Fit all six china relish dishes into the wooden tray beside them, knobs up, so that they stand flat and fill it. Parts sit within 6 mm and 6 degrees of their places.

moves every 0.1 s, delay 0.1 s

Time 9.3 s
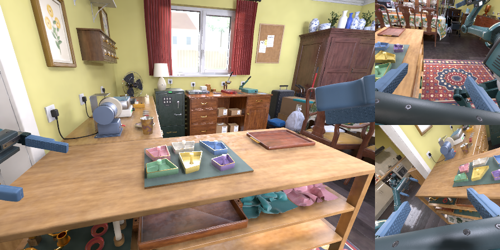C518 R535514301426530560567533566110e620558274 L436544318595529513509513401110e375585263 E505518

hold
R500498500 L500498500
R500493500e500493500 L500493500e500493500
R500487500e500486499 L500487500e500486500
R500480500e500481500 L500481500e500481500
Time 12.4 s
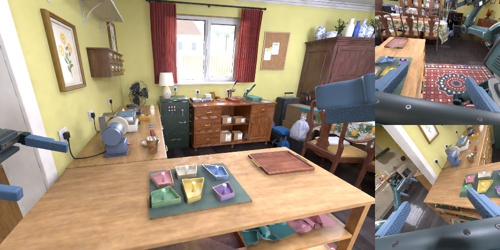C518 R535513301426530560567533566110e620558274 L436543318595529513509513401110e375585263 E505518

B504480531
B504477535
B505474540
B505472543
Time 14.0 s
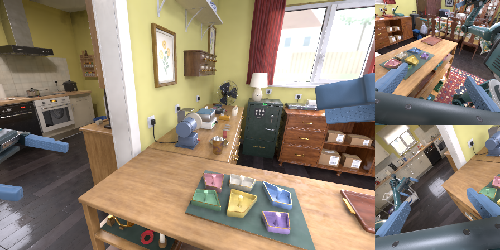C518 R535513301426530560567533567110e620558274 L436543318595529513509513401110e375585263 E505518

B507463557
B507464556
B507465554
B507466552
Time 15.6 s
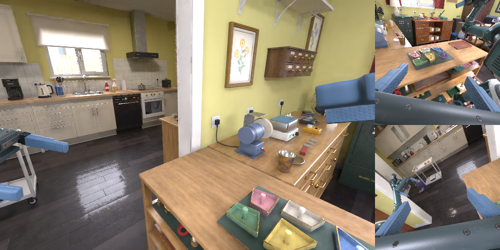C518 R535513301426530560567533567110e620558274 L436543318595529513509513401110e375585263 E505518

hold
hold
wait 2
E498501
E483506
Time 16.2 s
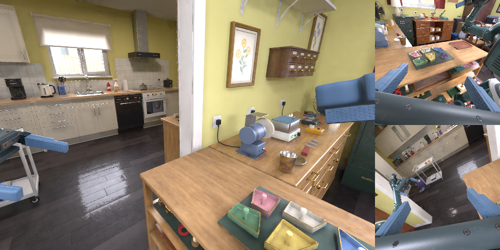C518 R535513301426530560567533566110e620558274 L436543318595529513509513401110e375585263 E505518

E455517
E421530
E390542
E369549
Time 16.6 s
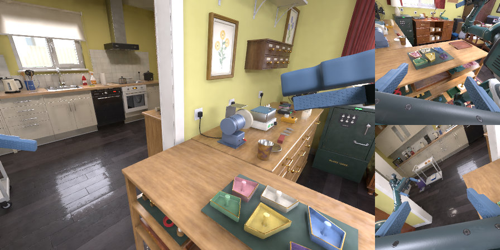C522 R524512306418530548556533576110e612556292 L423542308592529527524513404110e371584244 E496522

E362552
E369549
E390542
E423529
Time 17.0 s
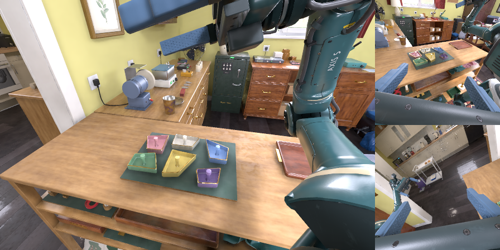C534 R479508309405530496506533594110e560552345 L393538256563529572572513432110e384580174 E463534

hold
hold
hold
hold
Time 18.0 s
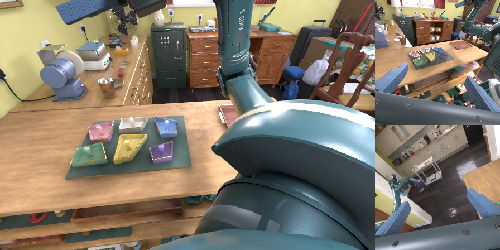C540 R458507303409531472483533593105e528551358 L391536228541529586588513454110e403578147 E448540

R475534525502510493480
R471540527502511493500
R470542527502511493486
R472543524502511493500
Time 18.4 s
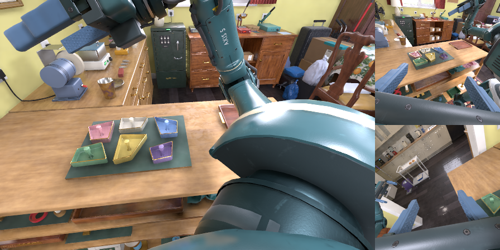C540 R448521313410540486499531595076e531555357 L391536228541529586588513454110e403578147 E448540

R475543521502511493486
R477543518502512493500
R480542516502512493486
R483542514502511493500
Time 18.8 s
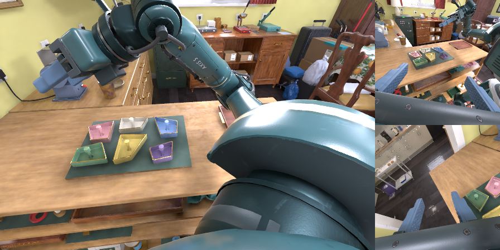C540 R437540322413550502518527594053e529561356 L391536228541529586588513454110e403578147 E448540

R485543513502511493500
R486543513502511493500
R486542514502511493500
R485542516502511492500
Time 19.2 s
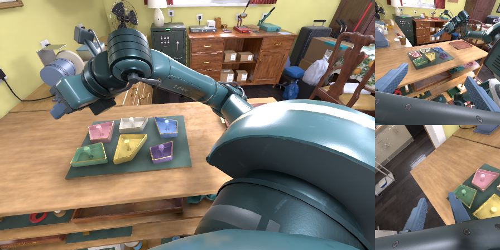C540 R430559328421558517536522591042e525567355 L391536228541529586588513454110e403578147 E448540

R483542518502511493500
R481543519502511493500
R480542520502511493500
R479542520501511493500
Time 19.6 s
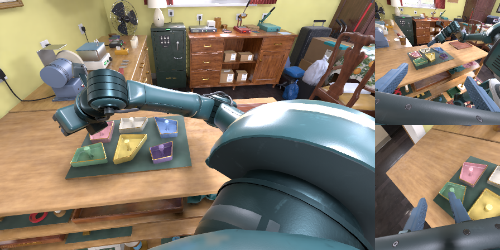C540 R422577335432566531552514584042e519574352 L391536228541529586588513454110e403578147 E448540

R479541520501511493500
R481538519502511493500
R483533516502510493500
R488524512502508495500
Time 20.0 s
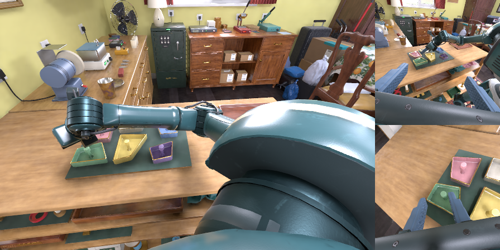C540 R413595344445572543566506575042e509579347 L391536228541529586588513454110e403578147 E448540

R492515508501506497500
R496507504500504498500
hold
hold
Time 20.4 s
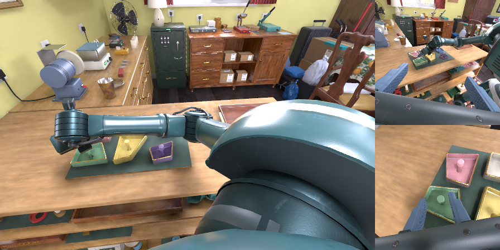C540 R410603347454574549573500568042e503581344 L391536228541529586588513454110e403578147 E448540

hold
R498508503
R495516507
R493521508
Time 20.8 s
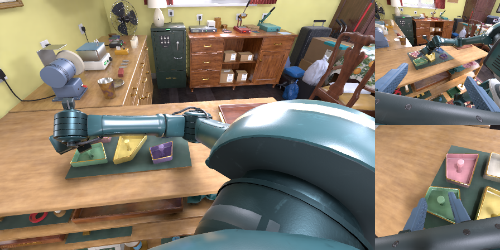C540 R409604348454574549574500568042e503581344 L391536228541529586588513454110e403578147 E448540

R493520508
R495517506
R497511504
R498505502
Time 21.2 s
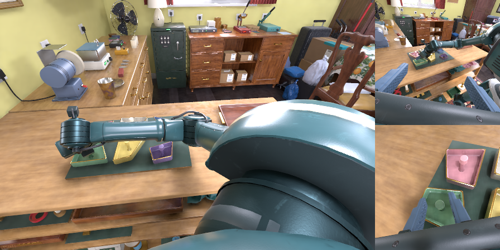C540 R406612351455574549574500568042e503583343 L391536228541529586588513454110e403578147 E448540

hold
R500500500
R500500500500500500460
R500500500500500500460
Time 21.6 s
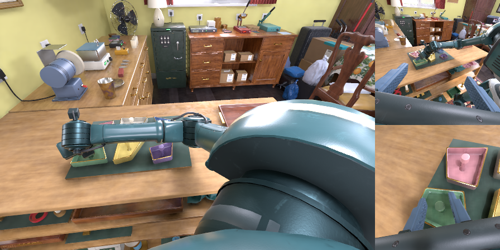C540 R406614351454574549573500568042e503584343 L391536228541529586588513454110e403578147 E448540

R500500500500500500462
hold
hold
hold
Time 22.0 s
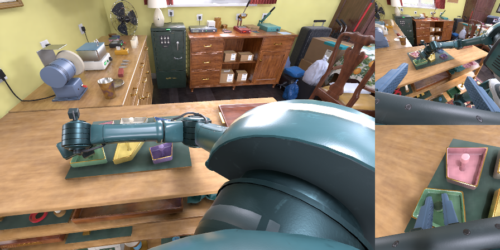C540 R406614352454574549573500568017e503584343 L391536228541529586588513454110e403578147 E448540

hold
hold
R500491500
R501482501
R503472502500502500500
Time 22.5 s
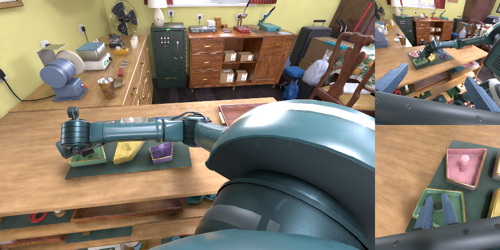C540 R406611352454574549574500568017e503583343 L391536228541529586588513454110e403578147 E448540

R509469504500504500500e499486508
R521472511500509500500e508480514
R534480517500514500500e517477517
R543490522500516500500e527482516
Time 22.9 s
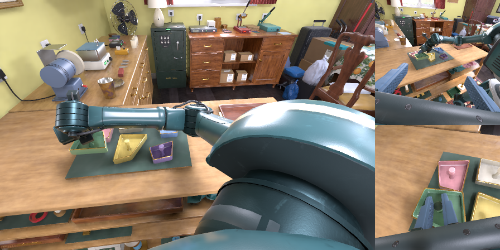C540 R413600355459574553580500560017e504577347 L391536228541529586588513454110e403578147 E448540

R548497525500516500500e533489513
R551500527500516500500
R551500527500517500500
R551500526500517500500
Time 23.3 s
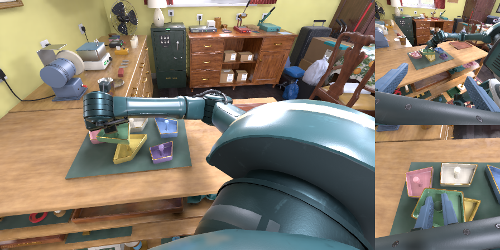C540 R433598366473574562592501539017e517571352 L391536228541529586588513454110e403578147 E448540

R551500526500516499500
R551500526500516499500
R551500526500516500500
R551500525500516500500
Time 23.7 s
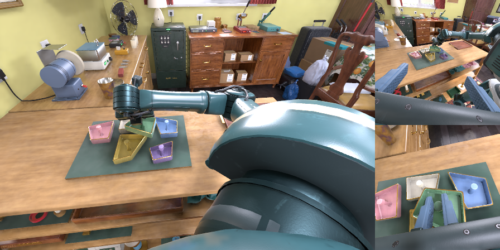C540 R455598378489574566599500516017e533569354 L391536228541529586588513454110e403578147 E448540

R551500526500516500500
R550499526500516500500
R550499526500516500500
R551500525500516499500
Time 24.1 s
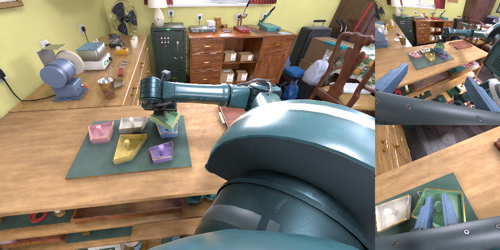C540 R477598389505574567600501492017e548563353 L391536228541529586588513454110e403578147 E448540

R551499525500516499500
R550499525500517500500
R550499525500516500500
R550500525500516500500
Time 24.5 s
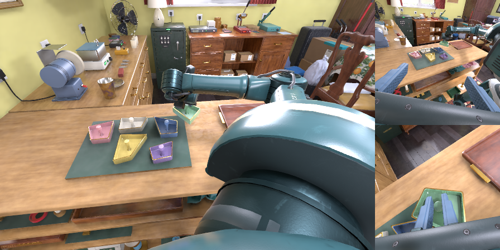C540 R499598401522574563595500468017e560556350 L391536228541529586588513454110e403578147 E448540

R550500525500516500500
R551500525500516500500
R550500524501516500500
R549501524500516500500
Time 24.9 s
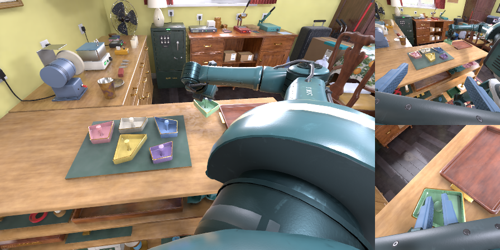C540 R521598412536574556584500446017e567549347 L391536228541529586588513454110e403578147 E448540

R549502524500516500500
R546502522500515500500
R540502519500515500500
R529501514500512500500
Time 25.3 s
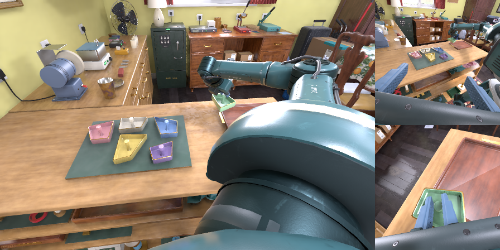C540 R542599422548574546569500427017e570546346 L391536228541529586588513454110e403578147 E448540

R518501508500508499500
R509500504501504499500
R502499501
R499499500500500500500
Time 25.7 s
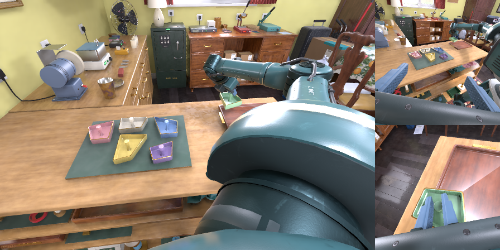C540 R549600426554574541561500420017e568548347 L391536228541529586588513454110e403578147 E448540

hold
hold
R501502495
R502505490
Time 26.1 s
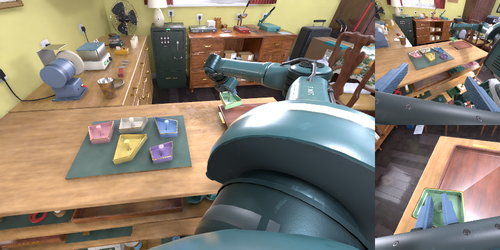C540 R549600426553574541561500421017e568548347 L391536228541529586588513454110e403578147 E448540

R502510490
R501514494
R500516497
R500516499
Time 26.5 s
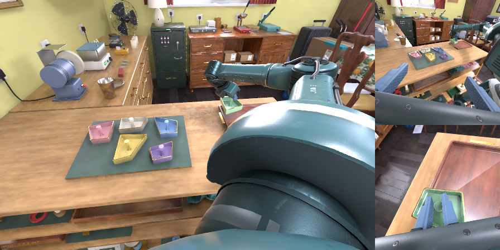C540 R550605422554574541561500421017e570546346 L391536228541529586588513454110e403578147 E448540

R500517500
R499517500
R498513500
R496510501
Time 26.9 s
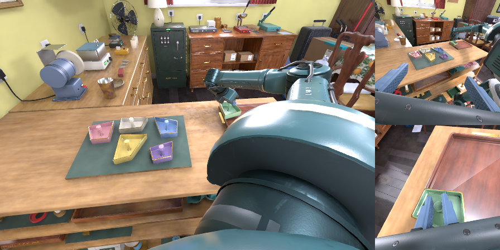C540 R550612422554574541560500420017e569549347 L391536228541529586588513454110e403578147 E448540

R495511501
R495510501
hold
hold
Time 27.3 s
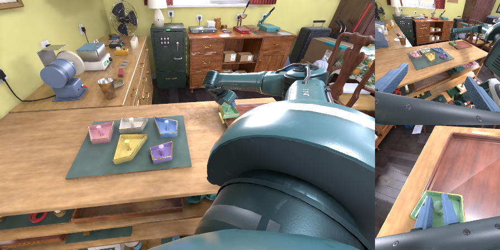C540 R550613423555573541560500420017e568550348 L391536228541529587588513454110e403578148 E448540

hold
R495506500
R495503500
R495499500
R496494500
R498492500
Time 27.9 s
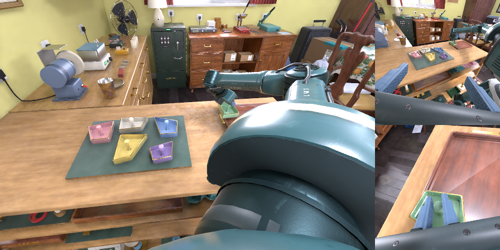C540 R549612422554573541560500420017e568550347 L391536228541529586588513454110e403578147 E448540

R500492500
hold
R500498500
hold
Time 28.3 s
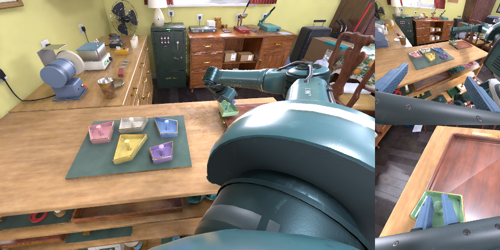C540 R548610422553574541561500421017e568549347 L391536228541529586588513454110e403578147 E448540

hold
R501499500500500497500
R501499499501500494500
R501499499501500493500
R502498499500500493500
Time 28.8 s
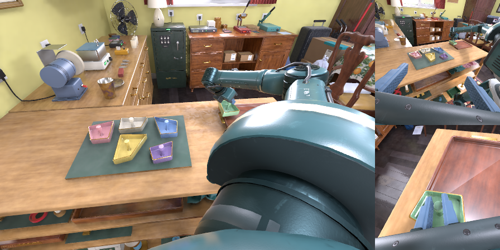C540 R549610422557571541561498421017e568550347 L391536228541529586588513454110e403578147 E448540

R502494499500500493500
R501490499501499492500
R501488499501499492500
R501490499500500493500
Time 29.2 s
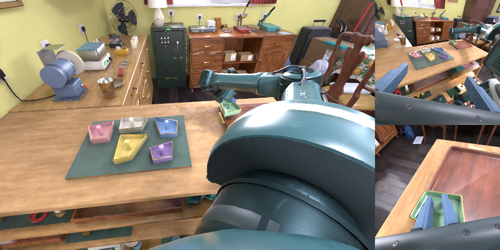C540 R549607422564564542561492421017e566552348 L391536228541529586588513454110e403578147 E448540

R501500500500500496500
R501511500
R500517500
R499516500
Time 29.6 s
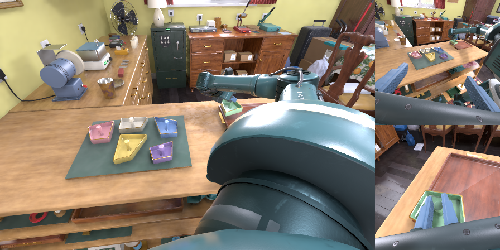C540 R550607422568560543560488421017e565554348 L391536228541529586588513454110e403578147 E448540

R498513501
R497511501
R496511501
R496510501
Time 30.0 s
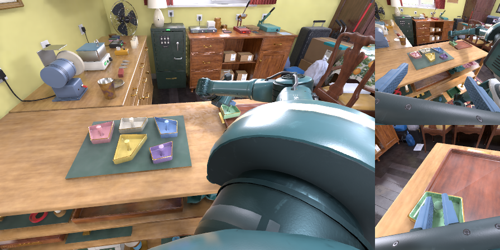C540 R550612423568559543560489421018e563556349 L391536228541529586588513454110e403578147 E448540

hold
R496508500
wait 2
R497502500
R500496501499498499500
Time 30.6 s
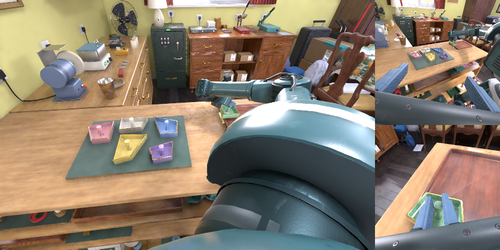C540 R550612423569559543560489421018e563557349 L391536228541529586588513454110e403578147 E448540

R503491501501496494500
R508487500503495489500
R509489499504494487500
R507493500503494488500
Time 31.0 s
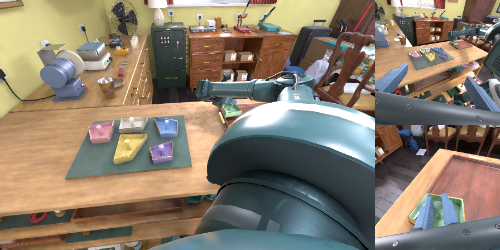C540 R551609423571552548563485423018e564555348 L391536228541529586588513454110e403578147 E448540

R503497500502497493500
hold
hold
hold
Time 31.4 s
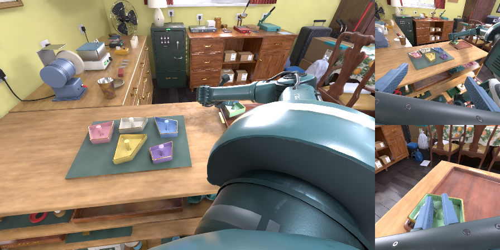C540 R553608423573542553565480426017e565555348 L391536228541529586588513454110e403578147 E448540

R501502499502502501500
R502505498503504503500
R501508498
R500510499
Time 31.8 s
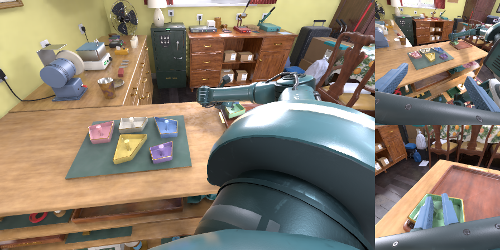C540 R554609422574543552562484424017e565556348 L391536228541529586588513454110e403578147 E448540

R498510501
R496508502
R496505501
R498504500
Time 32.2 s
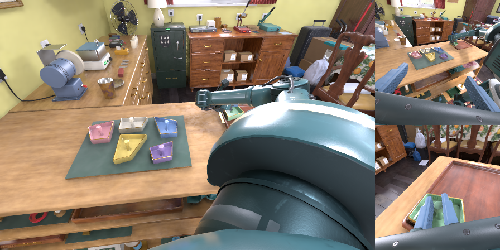C540 R553613422574543551562484423017e563558348 L391536228541529586588513454110e403578147 E448540

hold
R499502500500500500500
hold
hold
R500502501499500500518
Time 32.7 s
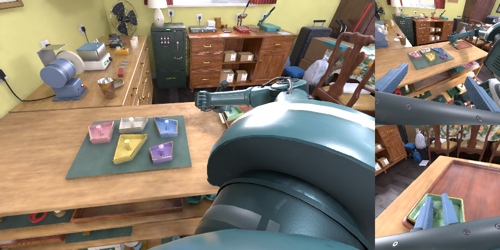C540 R552613423574543552562485423017e563559349 L391536228541529586588513454110e403578147 E448540

hold
hold
hold
hold
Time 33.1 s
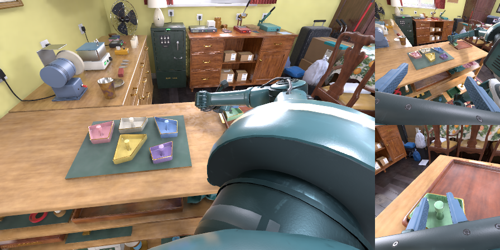C540 R552614423574543551562484423035e563559348 L391536228541529586588513454110e403578147 E448540

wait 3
R498493499
R495485498500499500503
R485478494499494501500
R473476490497488501500
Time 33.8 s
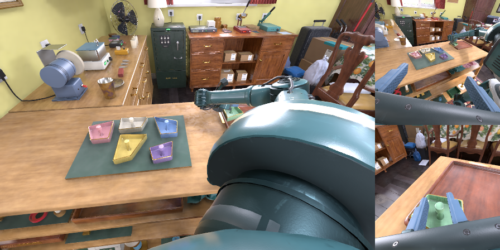C540 R551611422574543552563484424038e563558348 L391536228541529586588513454110e403578147 E448540

R460479487496484501500
R450485485495482502500
R445492484495481502500
R444498484495481502503
